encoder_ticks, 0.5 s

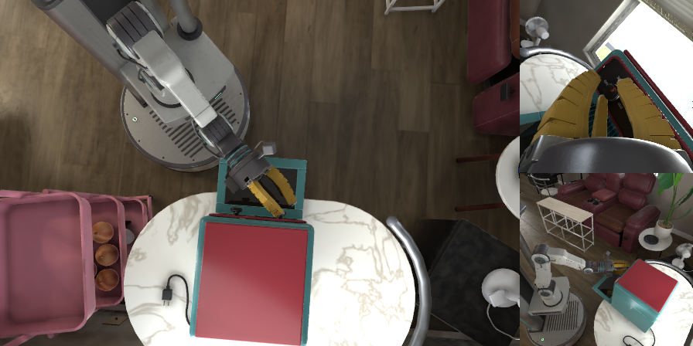R joints 0 6 120 -35 119, 608 -2 981, 100 0 -1, 1 -48 88, 30. Torso joints 181. Camera 577 -41 1832, -8 6 -99, 65 76 -1
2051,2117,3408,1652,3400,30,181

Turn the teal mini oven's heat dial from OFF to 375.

2050,2201,3474,1328,3573,24,181
